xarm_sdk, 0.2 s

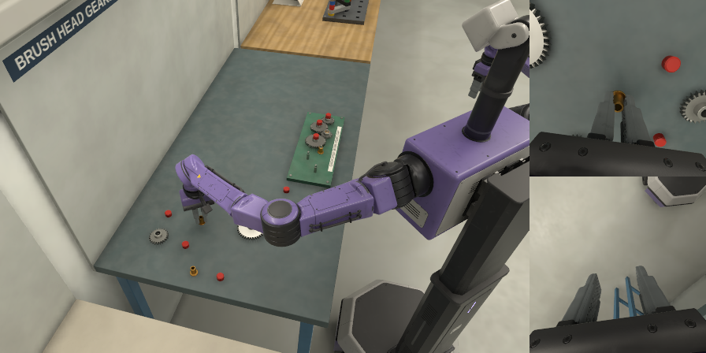R 363 -490 181, 0 0 -100, -9 100 0, 50. L 439 635 48, 0 0 -100, 21 98 0, 15. Base. Camera -385 858 1063, 62 -34 -71, -50 -87 -1
right.set_servo_cartesian([362.6, -490.3, 181.0, -180.0, 0.2, -175.0])
right.set_gripper_position(452)
left.set_servo_cartesian([439.2, 635.4, 48.4, 180.0, 0.1, 168.0])
left.set_gripper_position(133)
base.move(0.0, 0.0, 0.0)

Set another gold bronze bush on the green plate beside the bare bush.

right.set_servo_cartesian([362.4, -490.8, 180.8, -180.0, 0.2, -175.0])
left.set_servo_cartesian([445.1, 599.6, 88.6, 179.9, -0.1, 169.3])
left.set_gripper_position(0)
